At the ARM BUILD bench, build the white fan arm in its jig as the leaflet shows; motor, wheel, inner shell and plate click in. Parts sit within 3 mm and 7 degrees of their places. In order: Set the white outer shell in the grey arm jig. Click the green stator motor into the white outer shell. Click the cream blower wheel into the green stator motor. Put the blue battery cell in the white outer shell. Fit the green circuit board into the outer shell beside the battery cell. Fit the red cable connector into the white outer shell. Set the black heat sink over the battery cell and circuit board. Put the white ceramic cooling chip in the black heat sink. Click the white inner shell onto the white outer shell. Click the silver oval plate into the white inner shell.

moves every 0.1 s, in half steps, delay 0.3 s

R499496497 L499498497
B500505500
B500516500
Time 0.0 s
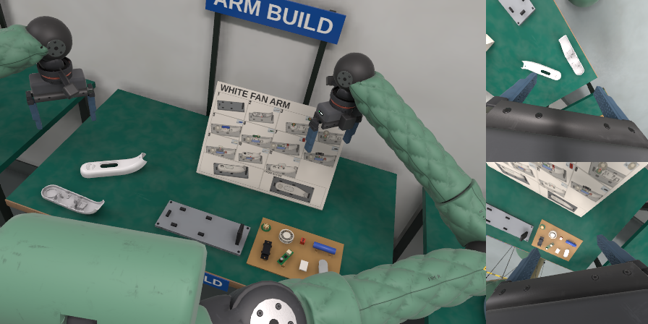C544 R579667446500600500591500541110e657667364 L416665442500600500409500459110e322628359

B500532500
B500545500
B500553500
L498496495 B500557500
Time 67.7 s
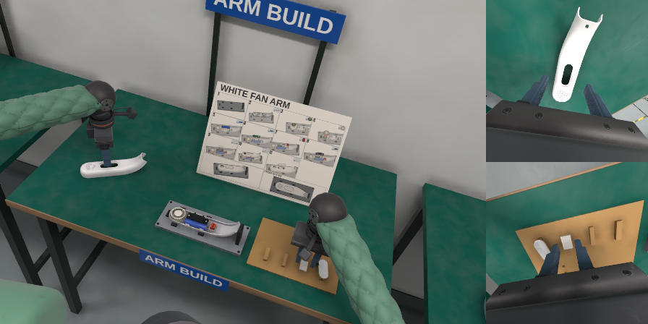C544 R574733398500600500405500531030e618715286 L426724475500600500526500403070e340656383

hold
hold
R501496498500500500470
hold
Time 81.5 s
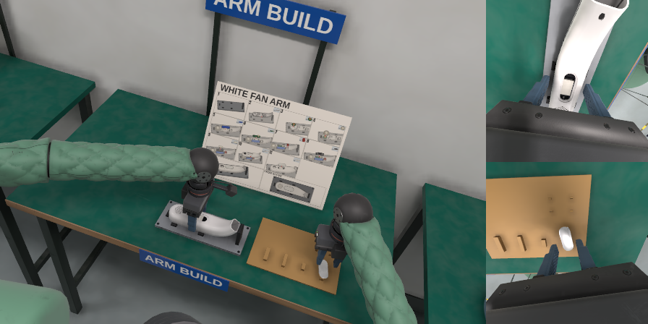C544 R587728396500600500599500488035e617716281 L499732428501600500469500405066e378659390

R498516499501502498500 L407452535
R498508499 L403456535500500500514
R499502497500500500500 L402458537e438482489
R501498496500500500465 L402458537e441476486
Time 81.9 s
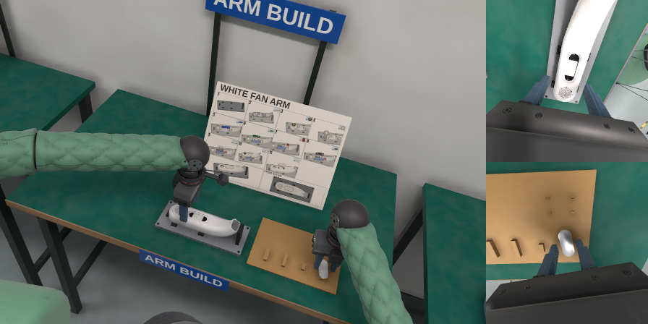C544 R587734397500600500599500488035e616717280 L488723432501600500469500405066e366654389

Re503496508 L402460537e444482485
R501498498 L399462538
L401462539
L400468536501500503500
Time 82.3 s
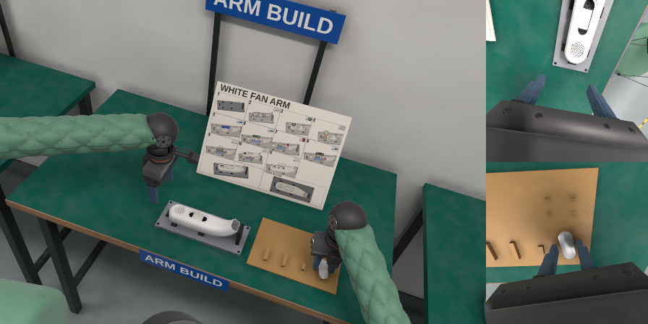C544 R587736396500600500599500488034e616718279 L467715440501600500469500405080e351649386

L415468531
L430472526
L450480517e485494494
R499494497 L466486510e494496498
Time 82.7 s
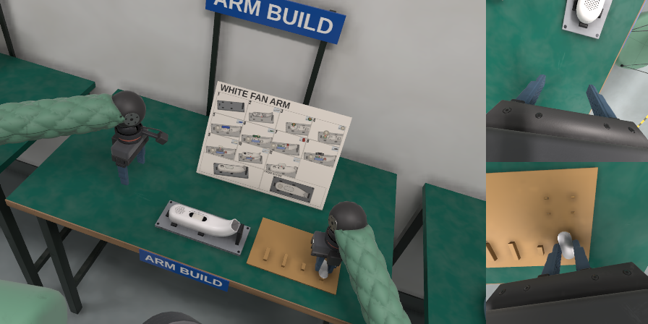C544 R587735397500600500599500488024e616717279 L447708449500600500469500405080e338646381

R494476500500496500500 L481490505e502500501
R484458502500492500500 L487494501e504502501
R459446512500482500500 L494494500
R434444520500472500500
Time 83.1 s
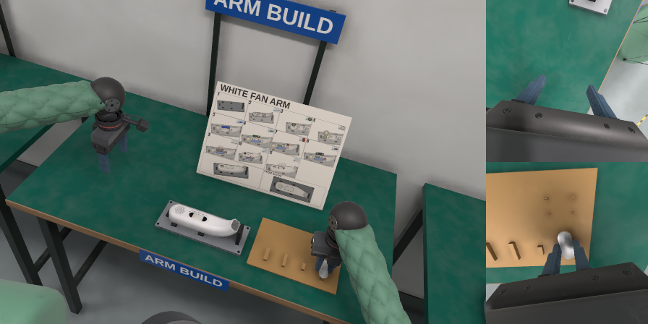C544 R587735397500600500599500488024e616716280 L437704453500600500469500405080e333645379

R419452527500464500500 L499498497
R416464528500462500500
R415472527500462500500
R413478526499462502500
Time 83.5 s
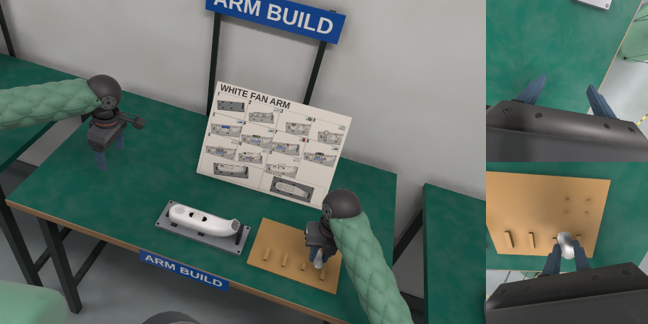C544 R577725400501600500600499503024e620712292 L436704453500600500469500405080e333644379

R413482526499462502500e516454586
R415484527501462503500
R415486527502464501500
R415488525500464500500
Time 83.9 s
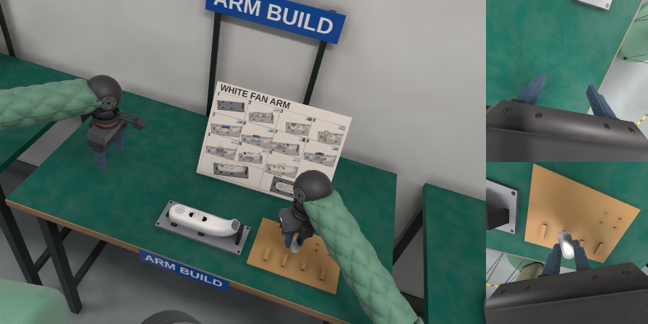C544 R559720407501600500595499531024e623705309 L436704453500600500469500405080e333644379

R415490527500462500500
R415490527501462503500
R415492527501462503500
R415494527500462500500
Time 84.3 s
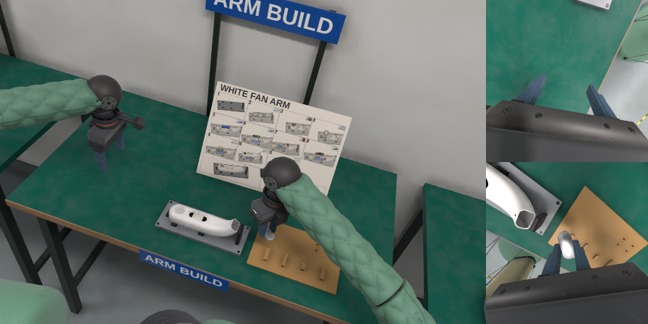C544 R541718413501600500583499556024e624695328 L436704453500600500469500405080e333644379

R414496529500462500500
R415498527501462503500
R415504527501462503500
R417510526502462501500
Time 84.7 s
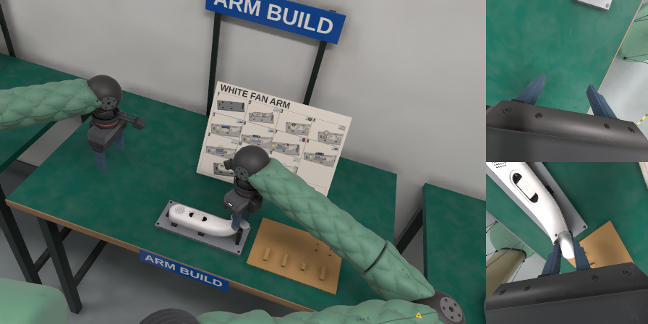C544 R523717419501600500565499576024e622681348 L436704453500600500469500405080e333644379

R429516522500468500500
R442520516499476502500
R464522510501484503500
R481518504502492501500
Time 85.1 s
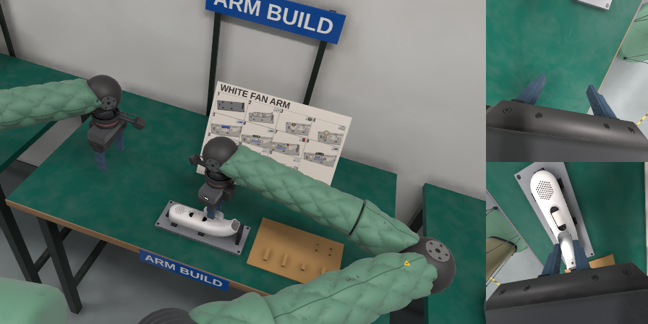C544 R506719425501600500541499591024e615664367 L436704453500600500469500405080e333644379

R492512499500496500500
R496508499
R499504497
hold
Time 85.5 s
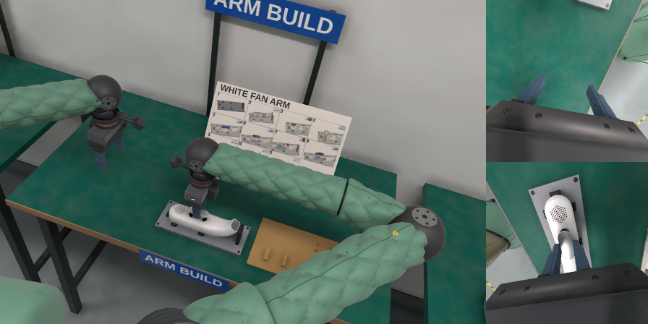C544 R499724428500600500532500595024e612659373 L436704453500600500469500405080e333644379

hold
hold
R501498496
R503502497501502498500
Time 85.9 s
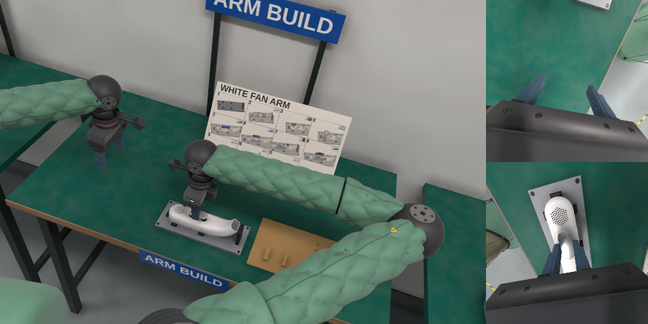C544 R499725428500600500531500595024e612659373 L436704453500600500469500405080e333644379

R501504496
R500506496
R499504497
R501502498
hold
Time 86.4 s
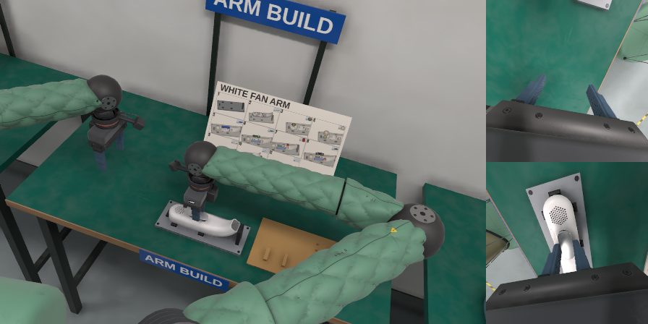C544 R499727427501600500532500595024e612659373 L436704453500600500469500405080e333644379

R499498497
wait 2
R499496497500500500510
R499496497500500500506
hold
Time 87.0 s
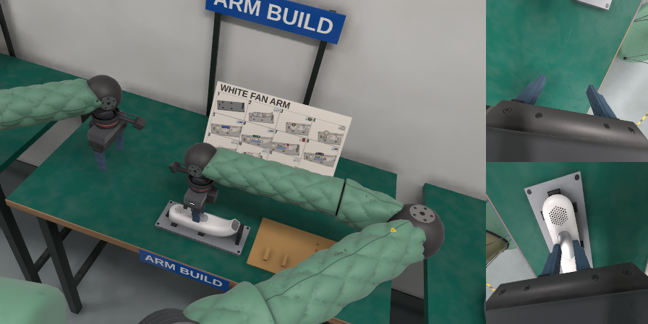C544 R499728428501600500532500595024e612659373 L436704453500600500469500405080e333644379

hold
hold
R499492497
R499488497501500503500
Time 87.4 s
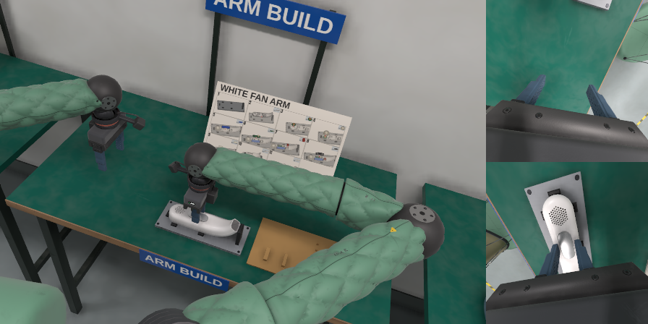C544 R499728428501600500532500595030e612659373 L436704453500600500469500405080e333644379

R499488497
R499490497
hold
hold
R499496497500500500470
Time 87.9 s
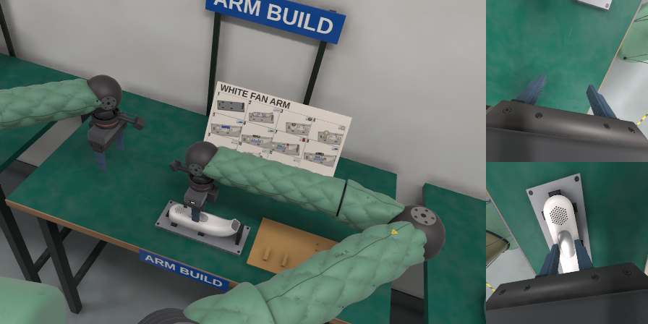C544 R499726428500600500532500595030e612659373 L436704453500600500469500405080e333644379

hold
hold
hold
hold
hold
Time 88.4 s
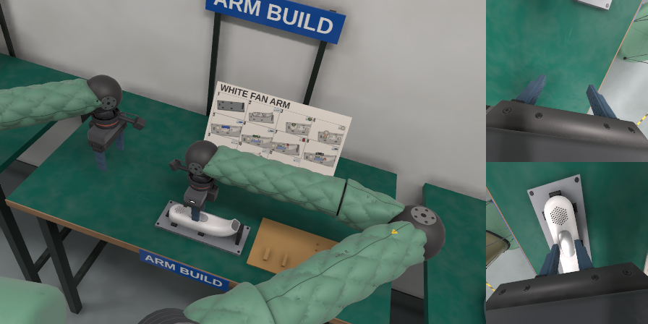C544 R499726428500600500532500595013e612659373 L436704453500600500469500405080e333644379

R499498497
R499504497
R499510497
R499514497
R499514497
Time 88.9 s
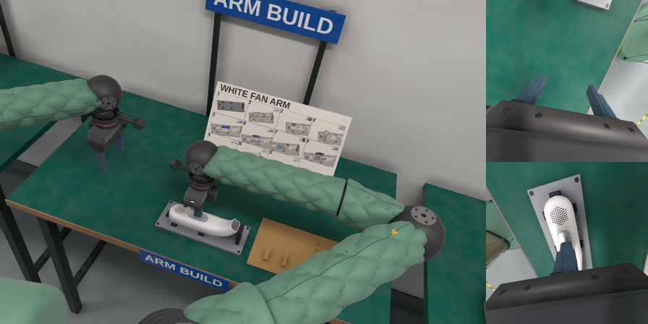C544 R499726428500600500532500595000e612659373 L436704453500600500469500405080e333644379

R499520497
R500526496
R499526497
hold
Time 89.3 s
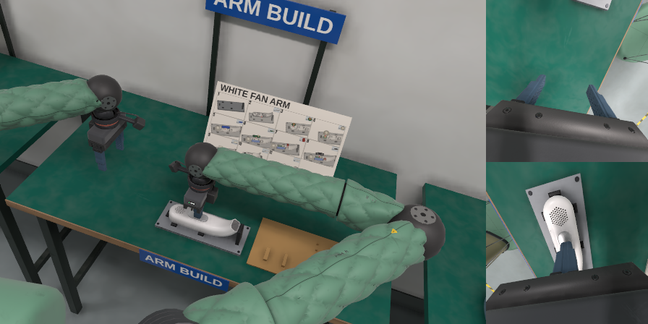C544 R499727428500600501532499595000e612659373 L436704453500600501469500405080e333644379

hold
hold
R499508497
R501490496
